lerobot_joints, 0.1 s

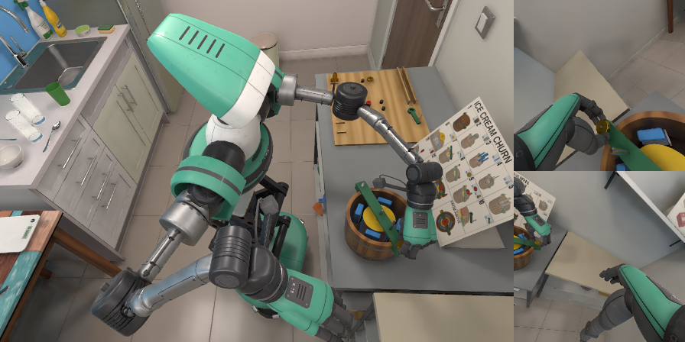R joints 74 102 -23 114 -78 93 -160, 348 -414 431, 0 0 -100, 100 -1 0, 96, tips 15 -12 123, 21 106 124, 4 106 125, -13 107 122, -28 104 102. L joints 90 7 -81 63 98 -61 -29, 548 -130 173, 1 -1 -100, -18 98 -1, 20, tips 17 -28 124, 24 -64 125, 6 -63 125, -10 -43 56, -22 -42 51. Torso joints 271. Base. Camera 368 -541 1004, -29 53 -80, 94 32 -13
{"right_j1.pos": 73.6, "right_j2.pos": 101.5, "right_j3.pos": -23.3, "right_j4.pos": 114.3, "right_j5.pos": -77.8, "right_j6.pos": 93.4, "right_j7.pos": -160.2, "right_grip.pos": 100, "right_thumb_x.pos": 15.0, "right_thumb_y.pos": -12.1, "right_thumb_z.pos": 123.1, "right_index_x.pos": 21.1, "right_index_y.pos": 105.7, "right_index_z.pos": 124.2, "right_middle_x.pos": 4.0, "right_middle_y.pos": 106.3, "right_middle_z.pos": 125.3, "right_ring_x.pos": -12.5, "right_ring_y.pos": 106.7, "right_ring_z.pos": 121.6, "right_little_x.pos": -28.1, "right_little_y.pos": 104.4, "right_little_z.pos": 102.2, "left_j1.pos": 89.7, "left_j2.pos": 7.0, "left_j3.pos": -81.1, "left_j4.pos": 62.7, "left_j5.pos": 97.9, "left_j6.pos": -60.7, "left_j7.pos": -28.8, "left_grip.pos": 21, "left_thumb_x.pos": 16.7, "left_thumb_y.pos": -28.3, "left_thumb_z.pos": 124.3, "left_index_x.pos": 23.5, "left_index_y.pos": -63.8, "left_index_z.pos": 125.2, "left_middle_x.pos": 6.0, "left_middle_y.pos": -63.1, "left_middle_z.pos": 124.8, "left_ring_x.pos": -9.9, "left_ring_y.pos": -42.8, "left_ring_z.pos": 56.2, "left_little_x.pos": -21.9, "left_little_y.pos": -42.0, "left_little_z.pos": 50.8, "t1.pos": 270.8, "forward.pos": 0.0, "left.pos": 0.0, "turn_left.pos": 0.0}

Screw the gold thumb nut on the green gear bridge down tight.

{"right_j1.pos": 73.6, "right_j2.pos": 101.6, "right_j3.pos": -23.4, "right_j4.pos": 114.2, "right_j5.pos": -77.8, "right_j6.pos": 93.4, "right_j7.pos": -160.3, "right_grip.pos": 100, "right_thumb_x.pos": 14.9, "right_thumb_y.pos": -12.0, "right_thumb_z.pos": 123.1, "right_index_x.pos": 21.1, "right_index_y.pos": 105.6, "right_index_z.pos": 124.3, "right_middle_x.pos": 3.9, "right_middle_y.pos": 106.3, "right_middle_z.pos": 125.3, "right_ring_x.pos": -12.6, "right_ring_y.pos": 106.7, "right_ring_z.pos": 121.6, "right_little_x.pos": -28.2, "right_little_y.pos": 104.3, "right_little_z.pos": 102.2, "left_j1.pos": 89.1, "left_j2.pos": 5.2, "left_j3.pos": -79.5, "left_j4.pos": 58.9, "left_j5.pos": 100.3, "left_j6.pos": -63.5, "left_j7.pos": -36.3, "left_grip.pos": 5, "left_thumb_x.pos": 11.9, "left_thumb_y.pos": -60.3, "left_thumb_z.pos": 111.3, "left_index_x.pos": 21.7, "left_index_y.pos": -49.3, "left_index_z.pos": 119.8, "left_middle_x.pos": 5.4, "left_middle_y.pos": -50.4, "left_middle_z.pos": 118.3, "left_ring_x.pos": -10.1, "left_ring_y.pos": -42.6, "left_ring_z.pos": 56.1, "left_little_x.pos": -21.2, "left_little_y.pos": -41.2, "left_little_z.pos": 51.4, "t1.pos": 270.8, "forward.pos": 0.0, "left.pos": -0.1, "turn_left.pos": 0.0}
